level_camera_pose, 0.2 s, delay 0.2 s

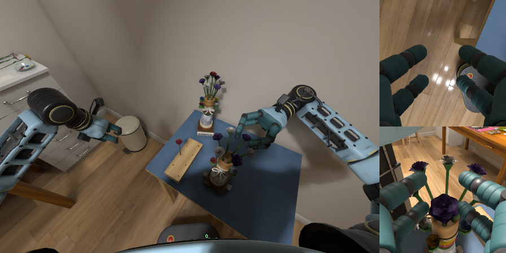R 160 332 226, -82 21 -53, -54 -2 84, 31, tips 18 -23 131, 19 24 131, -19 23 131, -19 -24 131. L -295 428 303, 6 95 31, 98 0 -20, 31, tips 19 24 131, 19 -24 131, -19 -24 131, -19 24 131. Base. Camera 649, 0 78 63, 100 0 0
R540583306418521447446498584031t500500500i500500500m500500500r500500500 L426607326506595531598500480031t500500500i500500500m500500500r500500500 B500500500

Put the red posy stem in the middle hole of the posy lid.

R549577313417522449447498585031r500501499 L438608326521589541590499456025t500498501i500502501m500503501r500499500
